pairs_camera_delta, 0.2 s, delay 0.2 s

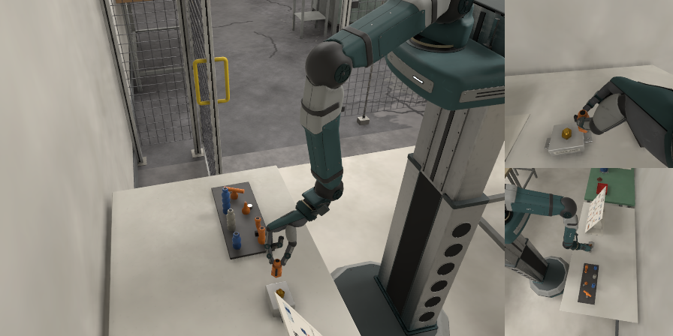R 65 241 1109, -13 99 -8, -98 -11 17, 6, tips 15 30 124, 17 59 126, 6 44 64. Camera 1740, -2 -80 -60

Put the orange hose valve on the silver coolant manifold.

position x=+8 y=+21 z=-41 rotation rx=-0.5 ry=-3.9 rz=-3.0 grip=-6 thumb thumb_x=+1 thumb_y=+14 thumb_z=-4 index index_x=+1 index_y=-13 index_z=-4 middle middle_x=+0 middle_y=+1 middle_z=-1
